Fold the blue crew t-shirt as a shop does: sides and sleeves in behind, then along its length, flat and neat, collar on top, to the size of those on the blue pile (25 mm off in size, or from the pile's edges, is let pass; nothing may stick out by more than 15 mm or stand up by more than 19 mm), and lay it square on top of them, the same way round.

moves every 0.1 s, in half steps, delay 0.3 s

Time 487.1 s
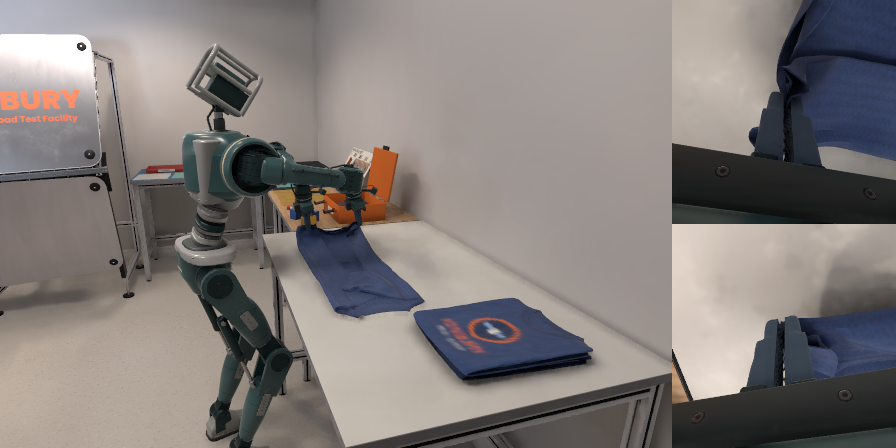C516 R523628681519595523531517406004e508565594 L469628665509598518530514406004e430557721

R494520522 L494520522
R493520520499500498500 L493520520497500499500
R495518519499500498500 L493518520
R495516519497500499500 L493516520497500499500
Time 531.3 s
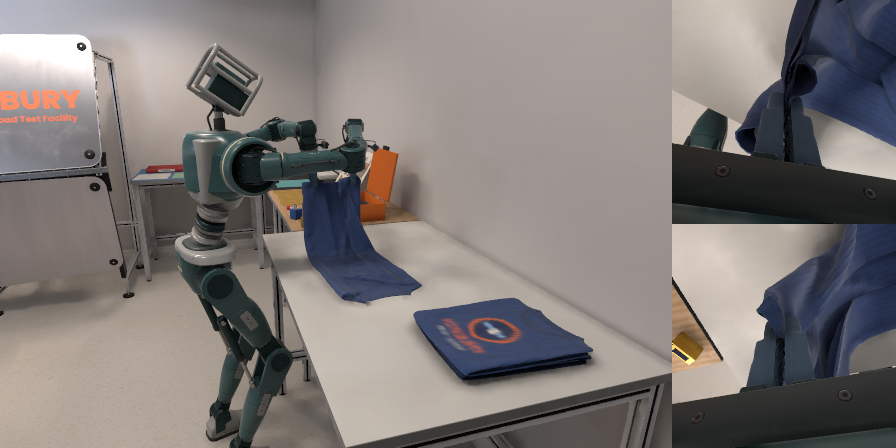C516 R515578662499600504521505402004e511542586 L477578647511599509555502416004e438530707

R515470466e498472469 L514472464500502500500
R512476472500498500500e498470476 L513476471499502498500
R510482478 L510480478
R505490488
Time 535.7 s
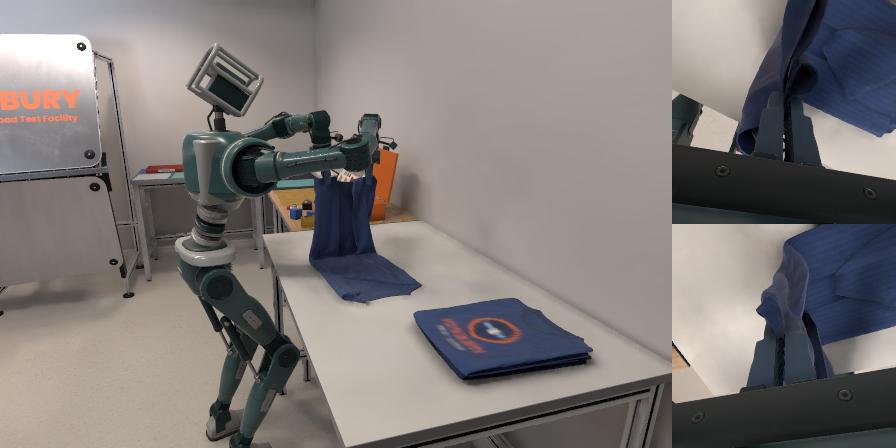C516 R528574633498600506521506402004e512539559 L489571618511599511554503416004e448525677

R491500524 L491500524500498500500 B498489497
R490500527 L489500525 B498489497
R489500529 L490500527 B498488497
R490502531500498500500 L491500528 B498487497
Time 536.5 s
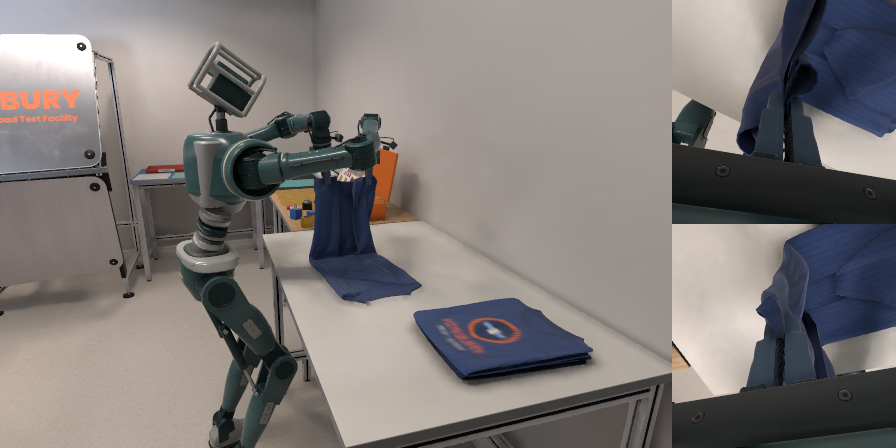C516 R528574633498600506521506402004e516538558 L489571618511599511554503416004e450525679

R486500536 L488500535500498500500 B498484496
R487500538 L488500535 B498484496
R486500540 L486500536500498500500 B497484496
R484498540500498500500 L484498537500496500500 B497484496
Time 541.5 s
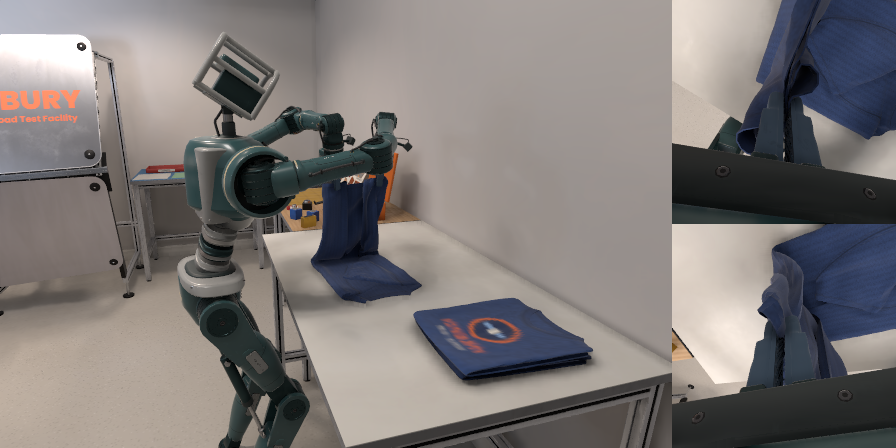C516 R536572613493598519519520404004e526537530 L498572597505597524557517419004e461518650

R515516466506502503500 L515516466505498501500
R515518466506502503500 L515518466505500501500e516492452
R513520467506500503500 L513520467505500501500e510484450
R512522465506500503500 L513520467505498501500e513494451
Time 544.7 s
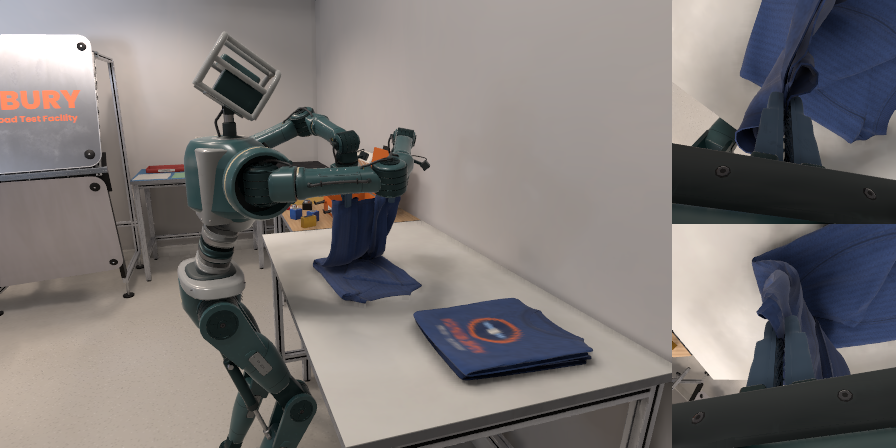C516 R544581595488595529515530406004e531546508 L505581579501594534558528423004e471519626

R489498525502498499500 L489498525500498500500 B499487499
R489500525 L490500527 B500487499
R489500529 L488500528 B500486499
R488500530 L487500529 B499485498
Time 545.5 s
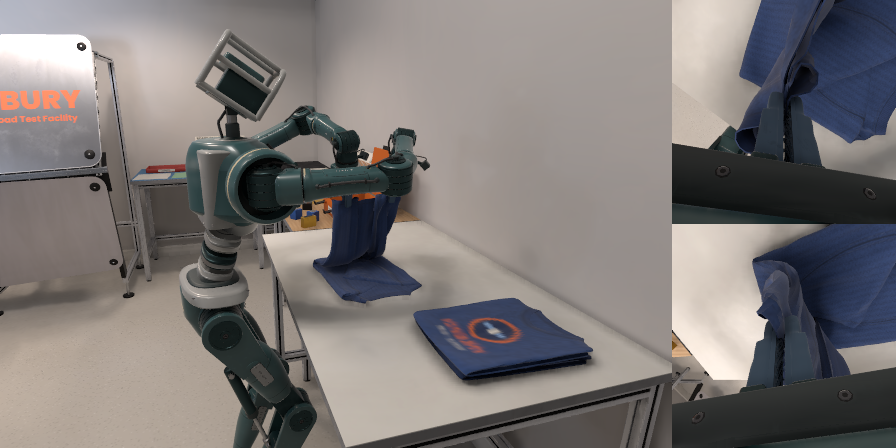C516 R544581595488595529516530406004e534545507 L505581579501594534558527423004e472517627

R487498533 L486500531 B499483499
R487500533 L485500534 B499483498
R485500534501498502500 L485500534 B499483498
R485500534 L485500534 B499483498
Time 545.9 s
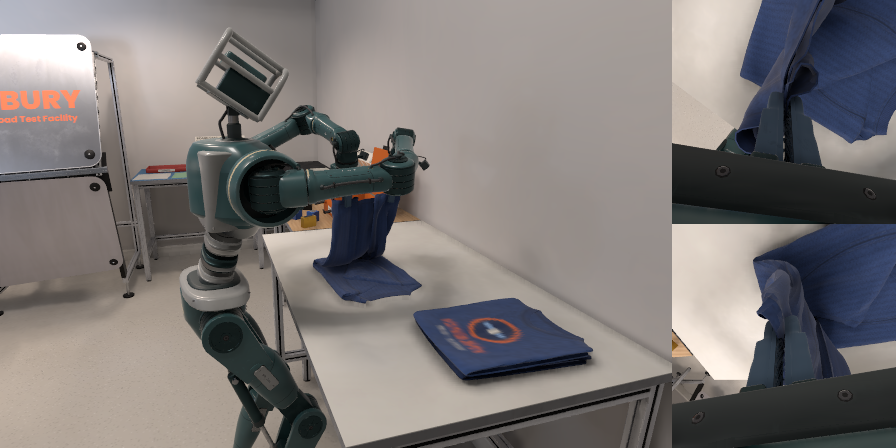C516 R543581595489595529515531406004e535545507 L505581579500594534558528423004e472517627

R487500533 L487500533500498500500 B499483498
R488500535 L487500533 B499484498
R486500536 L486500531 B500484499
R485500534 L486498531 B500484499
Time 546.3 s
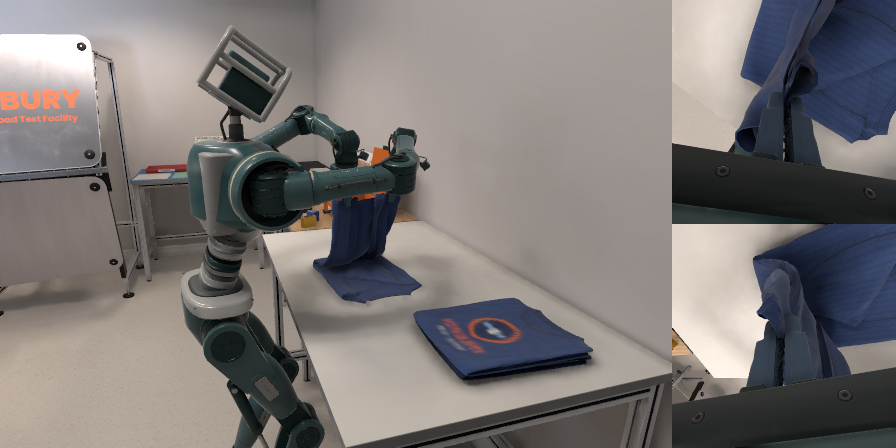C516 R543581595488595529515531406004e536544506 L505581579501594534558528423004e471517626

R488500530 L486498531 B499484499
R488500530 L488500530 B499485498
R488498530502498499500 L487500529 B499485498
R489500529 L488500528 B499486499
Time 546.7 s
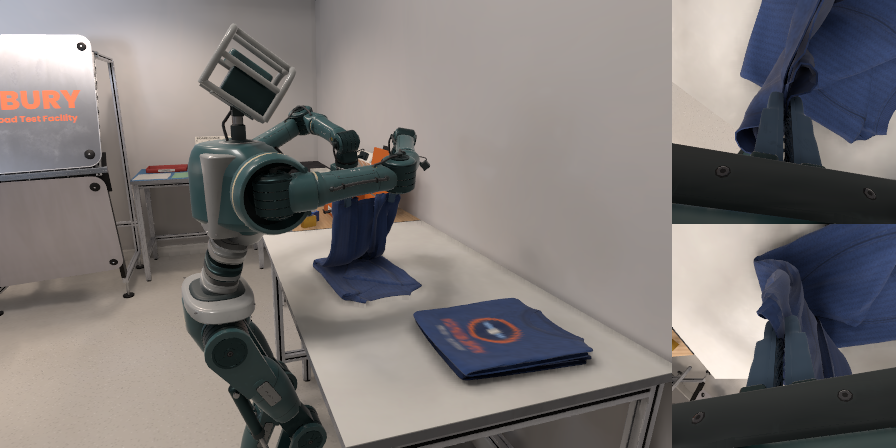C516 R544581596488595529515531406004e536544507 L505581580501594534558527423004e470517626

R490500527 L490500527500498500500 B499487499
R489500525 L489500525 B499488499
R491500524 L490500522 B500488499
R491500521 L491500521 B500489499
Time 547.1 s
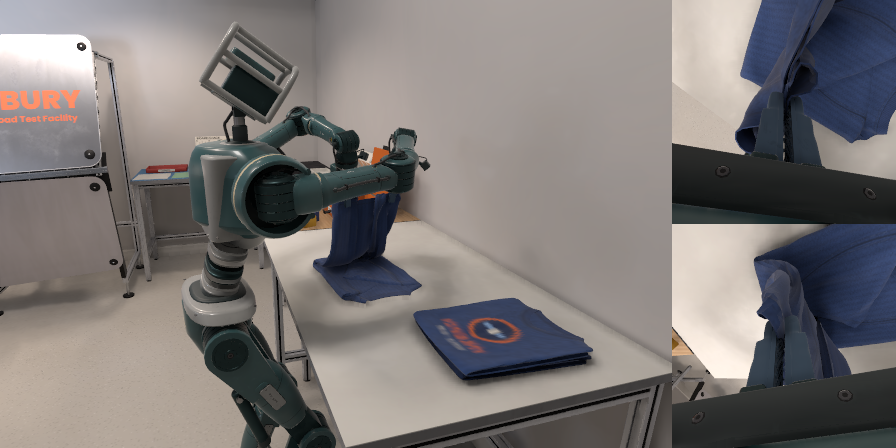C516 R544581595488595530516531406004e535543507 L505581579501594534558527423004e468518625

R492498518500500500500 L492500518 B500490499
R492498518 L493500516 B499492499
R493498516 L493498516 B499493499
R494500513 L494500513 B499494499
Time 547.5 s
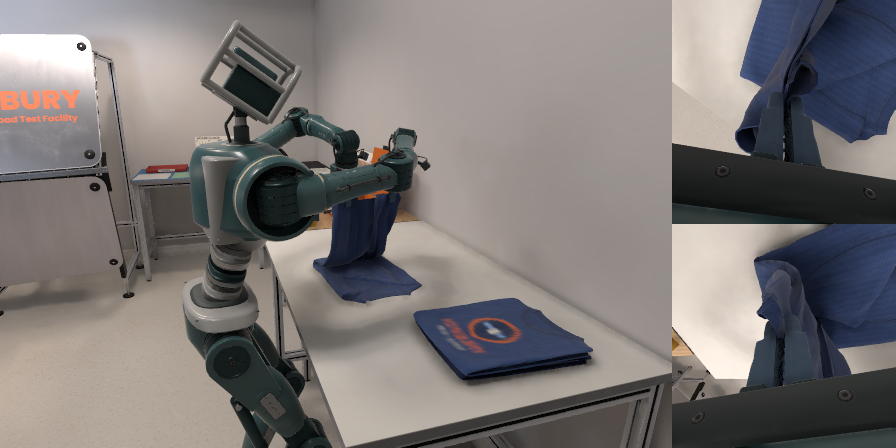C516 R544581595488595530515531406004e534543507 L505581579501594534558527423004e466519624

R494500510 L496500509 B500494499
R498500508 L498500508 B500496500
R499500505 L499500505 B500497500
L498500504
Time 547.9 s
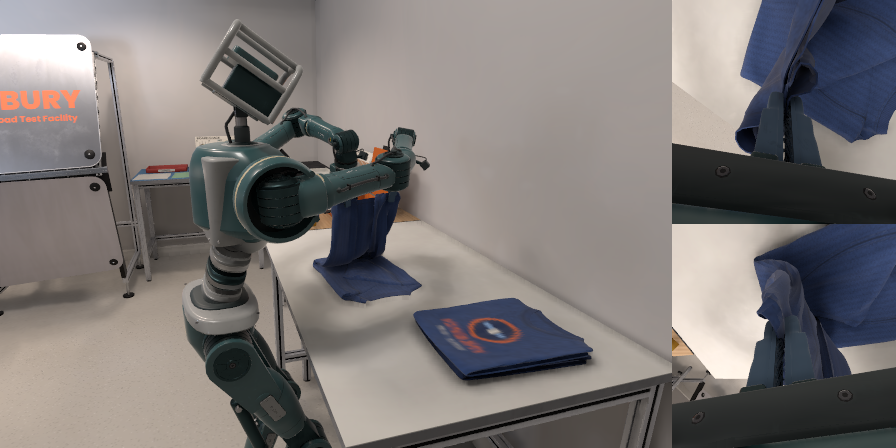C516 R543581595488595529515531406004e532542507 L505581579501594534558527423004e464519623

R499500503
hold
hold
hold
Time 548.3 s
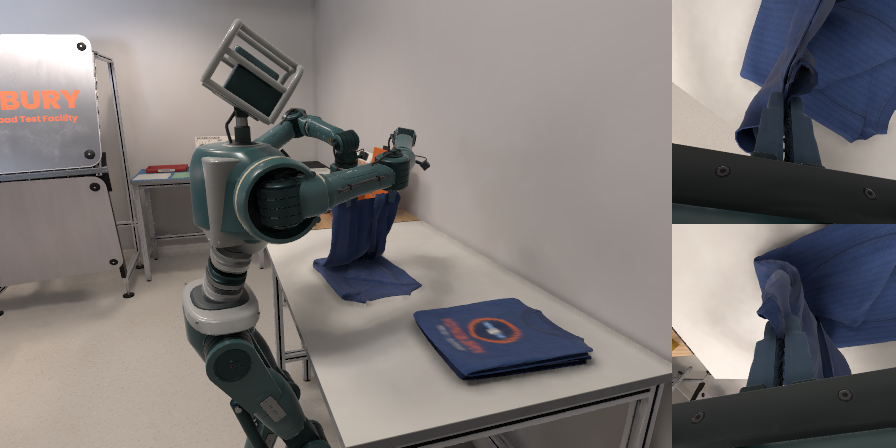C516 R543581595488595529515531406004e532542507 L505581579501594534557527423004e464519623

hold
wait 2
R505508485503500501500 L505508485504500502500
R512518470505500501500 L512518470506500503500
R517522462506498503500 L516522463506500503500
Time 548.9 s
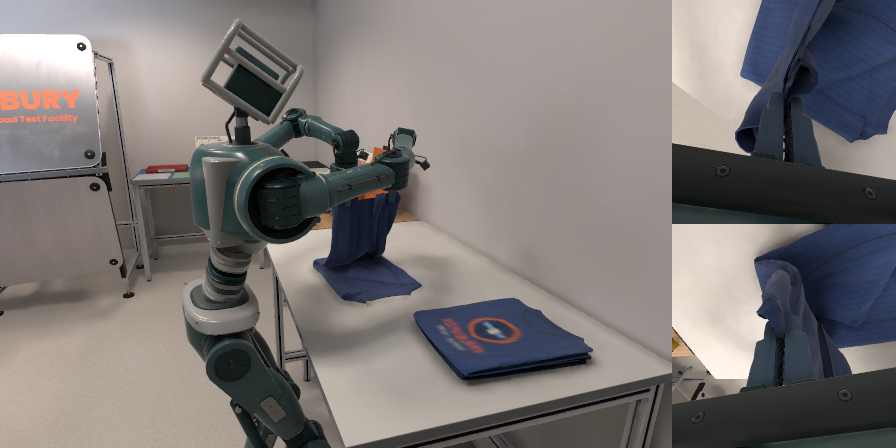C516 R543581595488595529515531406004e532542507 L505581579501594534558527423004e464519623

R515522466507498505500 L515522466506500503500
R511522471508498502500 L512524470506502503500
R511524471508498502500 L512524470506502503500
R512526470506498503500 L512524470506502503500
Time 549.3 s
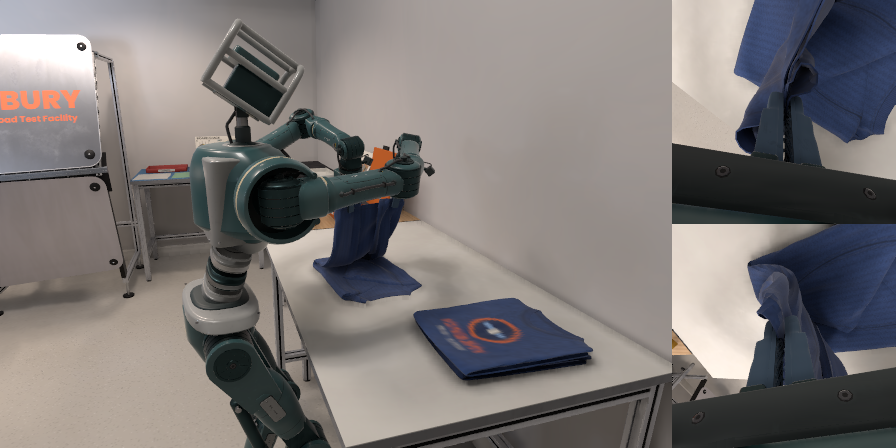C516 R546585589486593533516535408004e538546497 L508585573498592538557532424004e473520616

R511526471506498503500 L512526472506502503500
R510526473505498501500 L511528475506502503500
R510528473505496501500 L509528476506502503500
R511528475505496501500 L509528476506502503500
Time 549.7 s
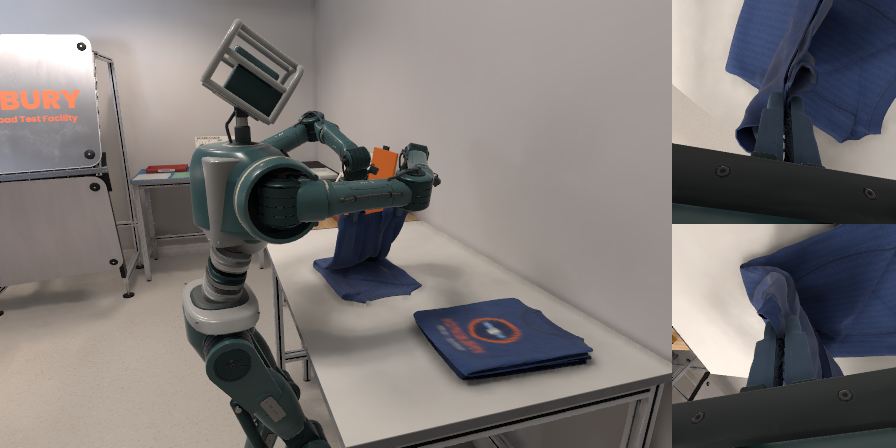C516 R549590583484591538516540410004e542550490 L511590567497591542555537425004e479521610

R509530476505498501500 L509528476505502504500
R509530479507498500500 L510530478505502504500
R509532479507496500500 L509532479504504502500
R509532479505496501500 L507534480504504502500
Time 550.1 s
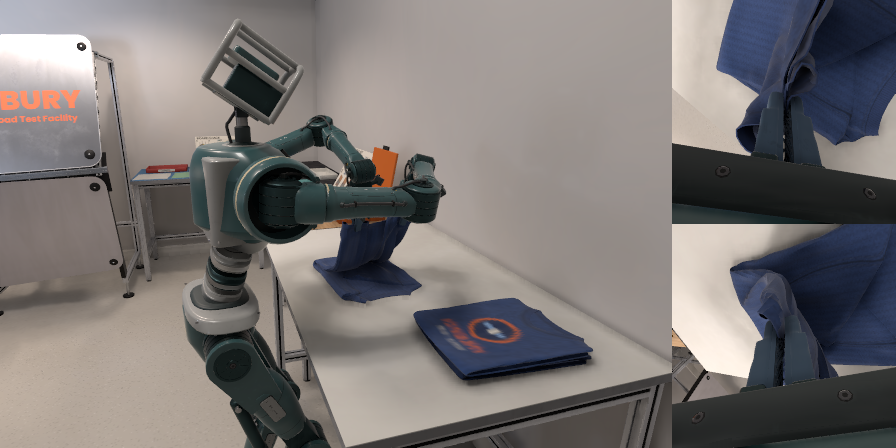C516 R551597577483589541518544412004e545556481 L513597561495588547552542426004e487526601

R508534482504496500500 L508534482505504504500
R506536483506496499500 L508534482505504504500
R508536482506496499500 L508536482505504504500
R506536483505496501500 L507538484505504504500
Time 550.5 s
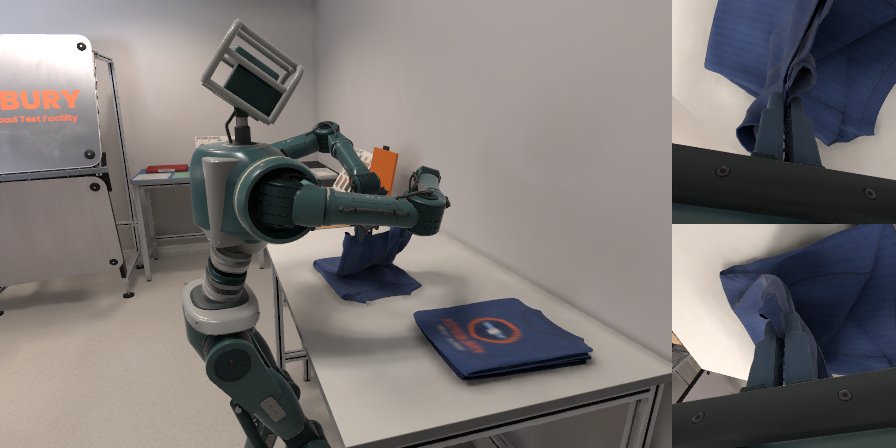C516 R553604573481587545520548415004e546562475 L515604557494586550549546426004e492530594

R505534485504496500500 L505536485505504504500
R502524492 L502522492
R501508497502500499500
hold
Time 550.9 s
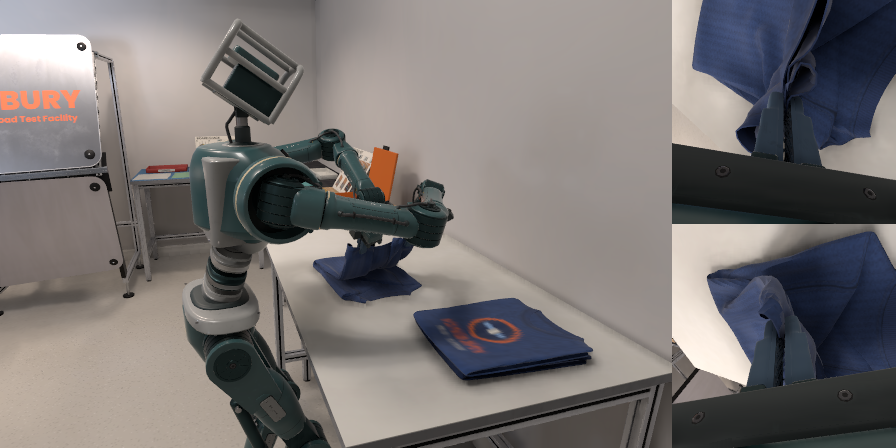C516 R554611569480586547523551417004e546566471 L516611553492585553546550427004e495534589

hold
hold
hold
L500500500
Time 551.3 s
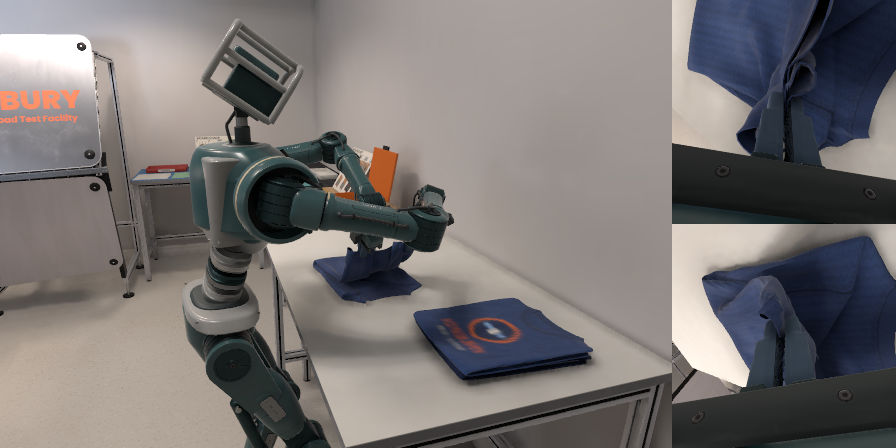C516 R555613568480585548523552418004e545567469 L516613553492584553545551427004e496536588

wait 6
R501512495505498501500 L500512493504502502500
R502522487508498502500 L503522485507502505500
R503528482511498503500 L503528482510502506500
R503526482511498503500 L504526484509502504500
R501524486511498503500 L503526485507502505500
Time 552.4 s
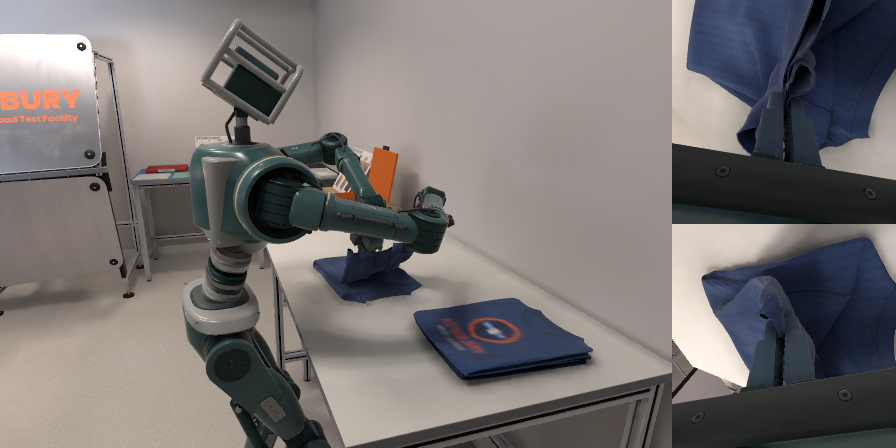C516 R555615568479584550524554419004e545568468 L516615552492583555544552427004e496537586

R502524487508498502500 L501524486507502505500
R502526487508498502500 L501524486507502505500
R502524487508498502500 L502524487507502505500
R502524487508498502500 L503524489507500505500
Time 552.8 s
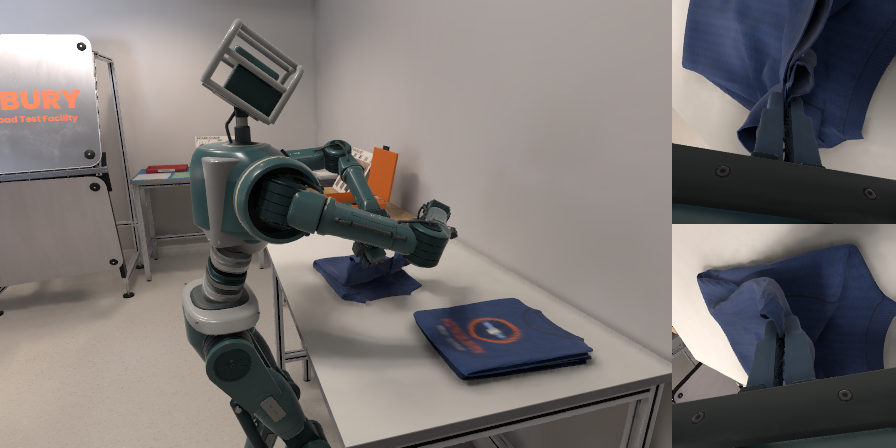C516 R555620564477580556524560424004e544573462 L517620548489579560541559430004e499542578

R501522490510498501500 L503522489508500502500
R502522492510498501500 L501522490506502503500
R501522490507498500500 L501520490506502503500
R502520492507500500500 L501520490506502503500
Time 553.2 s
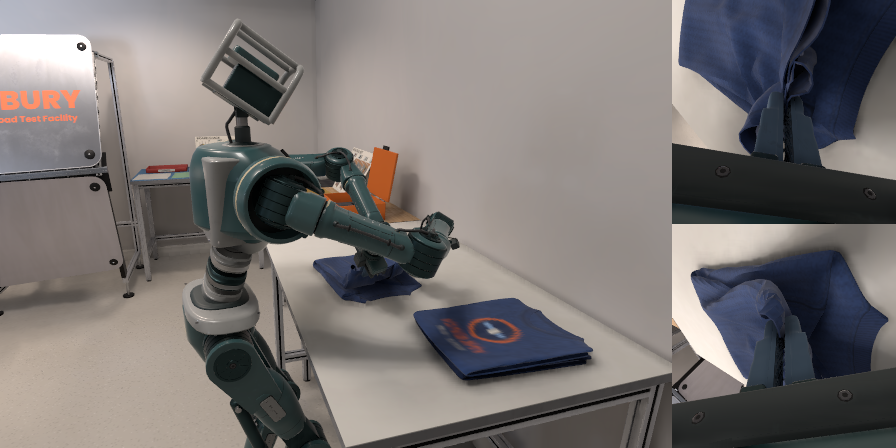C516 R556626561475576560524565428004e543578459 L518626545487575565539564434004e500547572

R500520493508500502500 L501520490506500503500
R500520493508498502500 L502520492507500505500
R500520493505498501500 L503520494507502505500e497530479
R501518495505500501500 L500520493506502503500e496542489
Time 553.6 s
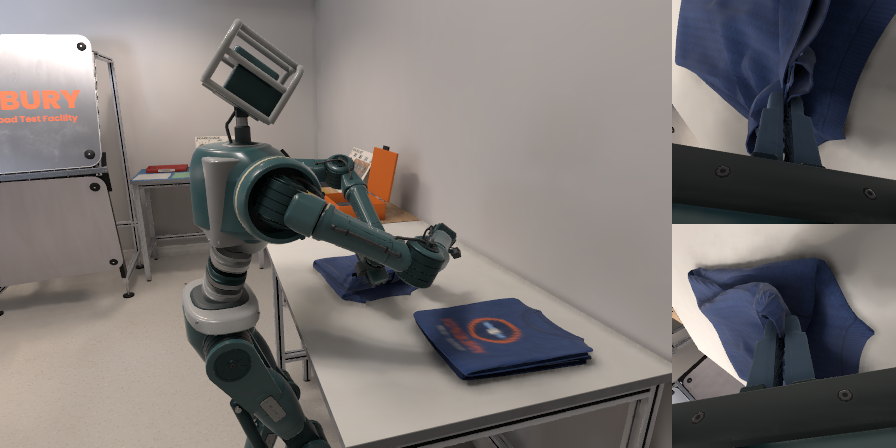C516 R556630560474572564524569432004e541582456 L518630543486572568536568436004e501552566

R501518495508500502500 L499520494506500503500e493548495
R501518495508498502500 L499518494505500504500e493550495
R500516496505498501500 L500516496504500502500e493546495
R499510498503500501500 L501510497503500501500e493530500
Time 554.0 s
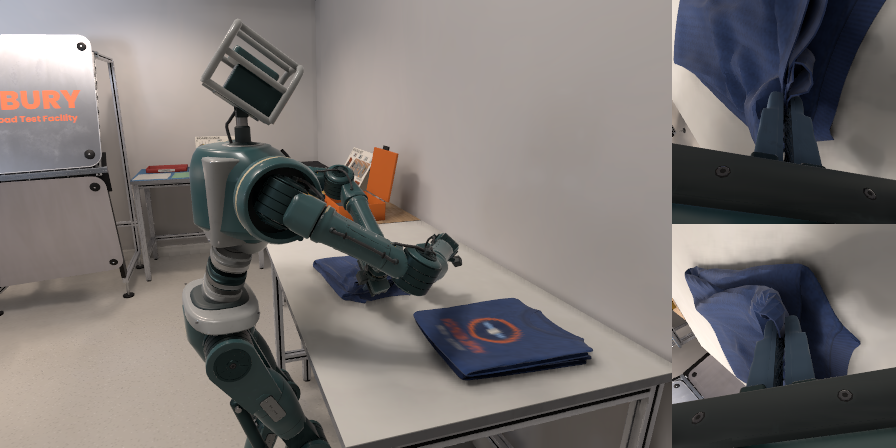C516 R556635558472569567524573436004e539585454 L518635542484568572534572440004e500559561

L500504500e497512499
Le500500500
R500500500
hold
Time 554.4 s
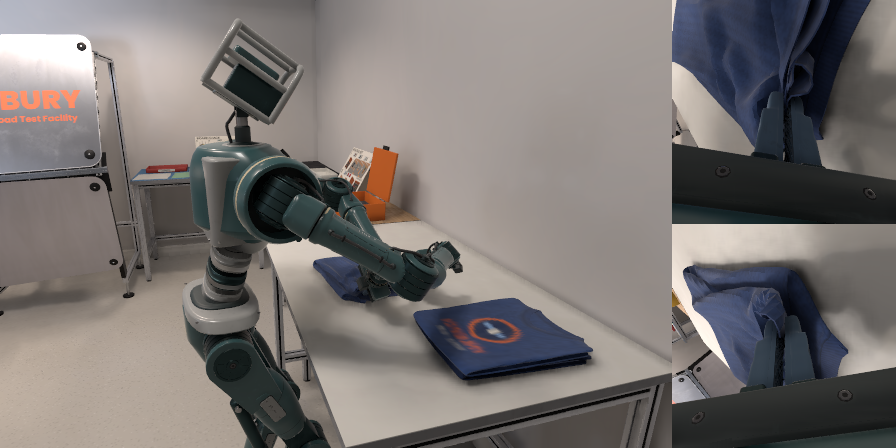C516 R556637558471566569523575438004e537588453 L519637541482566573533574442004e498568561

hold
R501500497 L499500498
R501500495 L501500497
R502502492 L501502495e496514498
R502502492 L501502495e496516498
R502502492 L500502496503500501500e495514496
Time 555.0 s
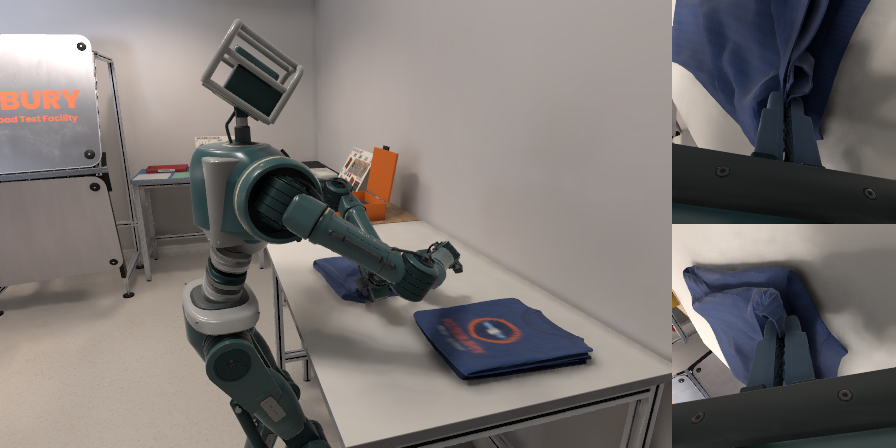C516 R556637557471566569523575438004e537588453 L518637541483566573533574442004e498568561

R501500495 L500500496e495512499
R501500497 L501502497
hold
L500500500
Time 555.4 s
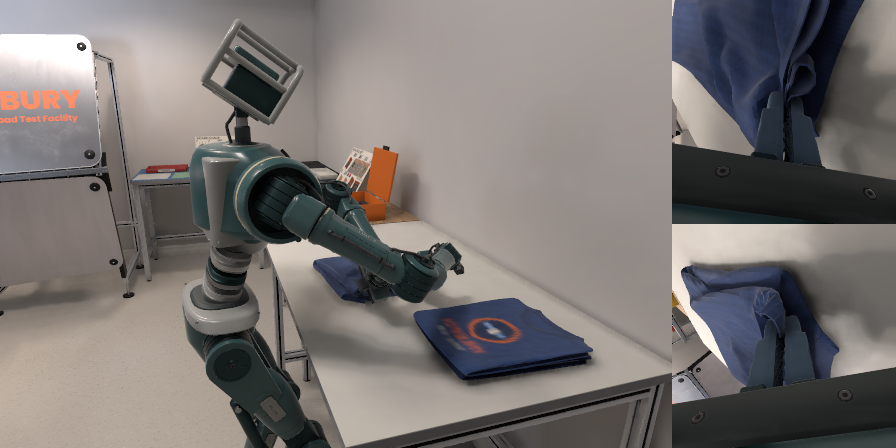C516 R557638556471566569523575438004e537588452 L519638540482565574533575442004e498571560

hold
hold
R500500500500500500511 L500500500498500501511
hold
L500500500499500498500
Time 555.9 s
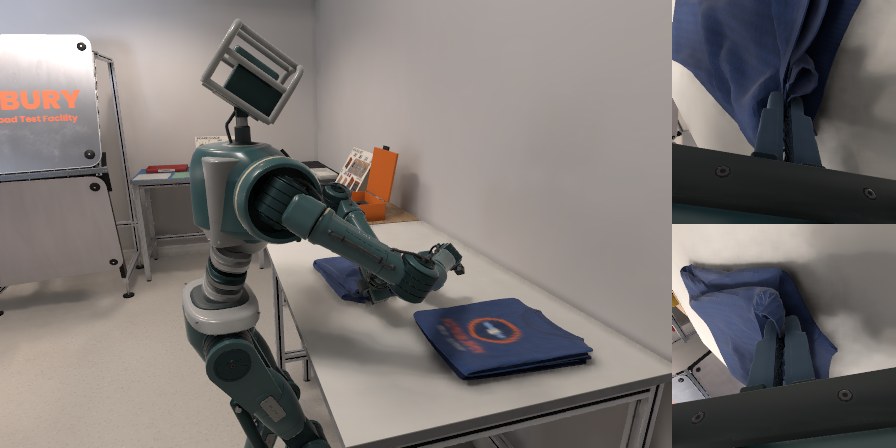C516 R557638555471566569523575438004e537588452 L519638539482565574532575442004e497572560

R502500499497500499500
L502500499497500499500
R499500498497500499500 L501500497
R500500496496500498500 L502500496496500498500
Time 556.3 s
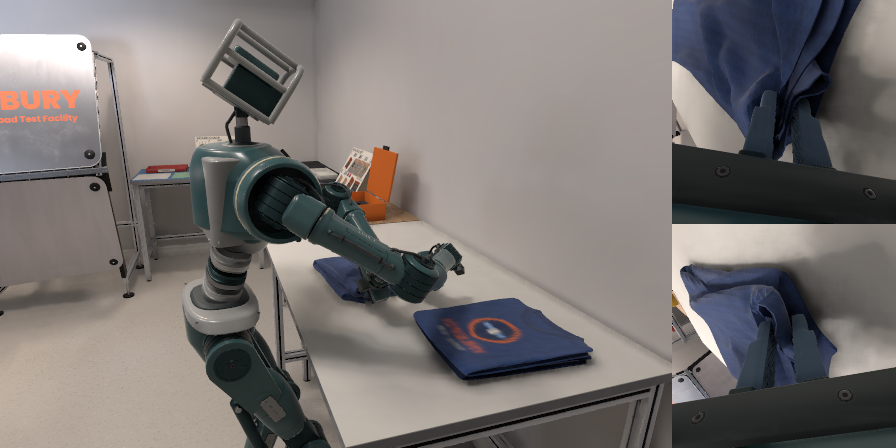C516 R557638555471566569523575438015e537588452 L519638539483566574533574442015e497572560

R502500492494500497500 L503500494494502497500
R504500486492500498500 L506500490492502498500
R506500483491500496500 L507500484491500496500
R507500480488500495500 L511500480488500495500
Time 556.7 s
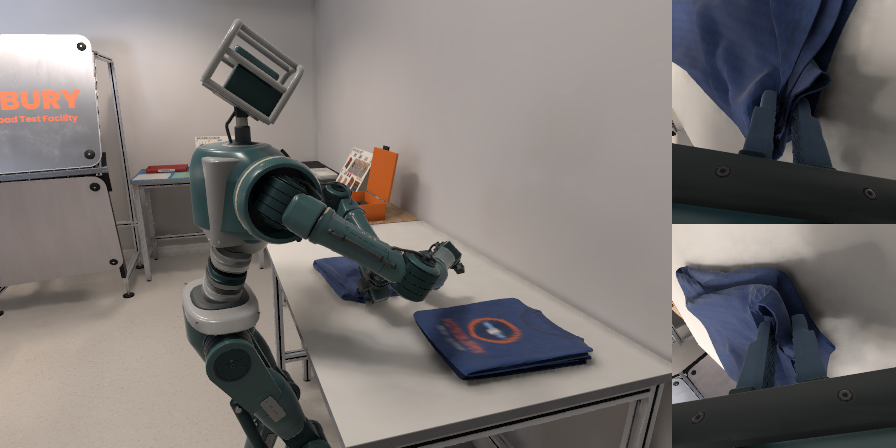C516 R557638554472569567524573436015e538587452 L519638539484568572534572439015e497571561

R508500477487500494500 L511500480486502496500
R508500477485500495500 L511500480487502494500
R508498477485500495500 L510500478487500494500
R507500480488498495500 L510498481485500495500
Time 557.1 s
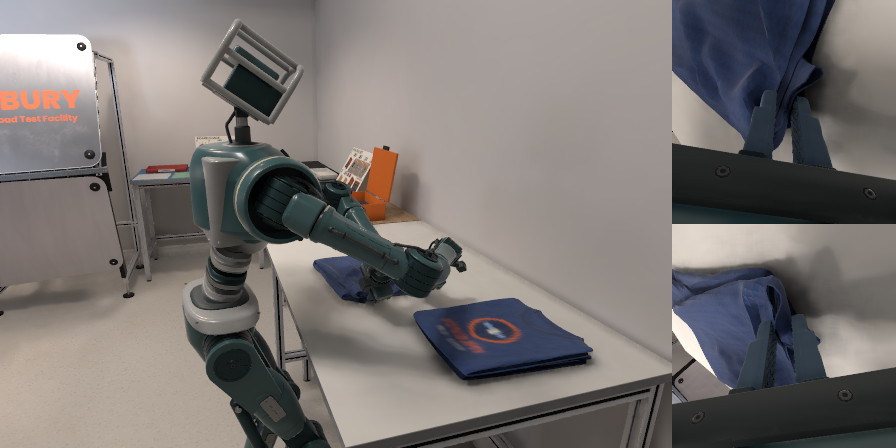C516 R559638550475575561527566430015e539584450 L521638535487574565535565433015e498570561

R506500483488498495500 L509498483488500495500
R505494485488500495500 L505494485488502495500
R506486487490500494500 L503486485489502497500
R509478488490498494500 L503478485491502496500
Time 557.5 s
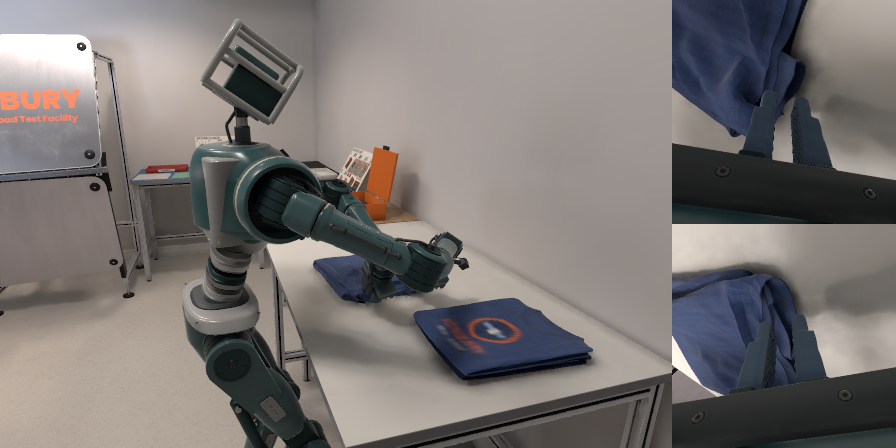C516 R560638545478582553530557424015e541580449 L523637530490581558537557427015e498569563

R510472490491498496500 L501472486491502496500
R509468492491498496500 L500470488490502499500
R507470496491498496500 L498470492490502499500
R507472500491498496500 L497472495490502499500
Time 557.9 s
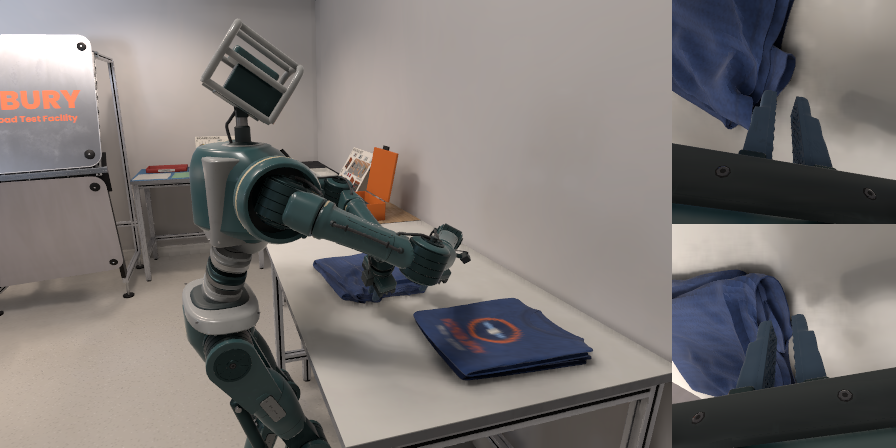C516 R562633543481586547532550420015e542576449 L524633527494585552538550422015e499566565

R508474502491500496500 L497474499489500497500
R507476505491500496500 L496476500490500499500
R508478507491500496500 L494478501490500499500e501482522
R508478507491500496500 L491478501491500501500e501474522
